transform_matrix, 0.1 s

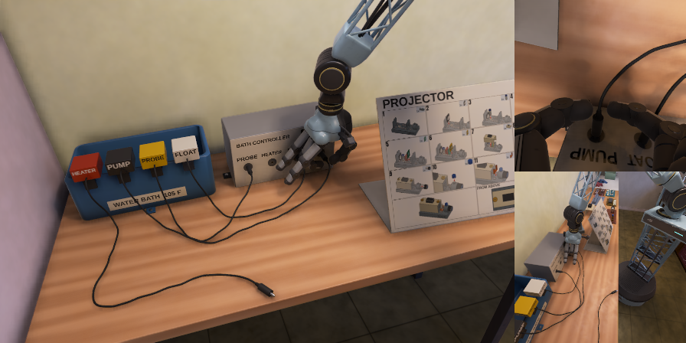R 669 -310 50, 6 -11 -99, 68 73 -4, 17, tips 0 -22 157, 30 123 158, 0 19 160, -30 122 159. Camera 403 504 617, 42 -71 -56, -88 -47 -7
matrix: -0.728 0.683 0.061 0.669 0.675 0.730 -0.108 -0.310 -0.118 -0.037 -0.992 0.050; gripper: 0.017; thumb: 0.000 -0.022 0.157; index: 0.030 0.123 0.158; middle: 0.000 0.019 0.160; ring: -0.030 0.122 0.159

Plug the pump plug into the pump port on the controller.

matrix: -0.728 0.683 0.061 0.670 0.675 0.730 -0.108 -0.310 -0.118 -0.038 -0.992 0.052; gripper: 0.011; thumb: 0.000 -0.018 0.158; index: 0.030 0.124 0.157; middle: 0.000 0.015 0.160; ring: -0.030 0.125 0.157
